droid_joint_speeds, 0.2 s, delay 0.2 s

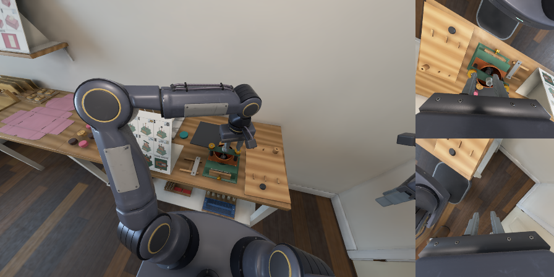R joints 4 -15 -14 98 -23 89 -59, 272 -409 281, 0 0 -100, 64 -77 0, 26. L joints -10 30 42 94 -35 82 -95, 385 3 216, 4 2 -100, -39 92 0, 36. Torso joints 497. Base. Camera 47 18 657, 63 16 -76, 24 -97 0

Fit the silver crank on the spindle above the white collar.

[0.00, 0.00, 0.00, 0.00, 0.00, 0.00, 0.00, 0.76, 0.59, -0.60, 0.07, 0.92, -0.07, -0.72, -0.66, 0.67, 0.000, 0.000, 0.000, 0.00]
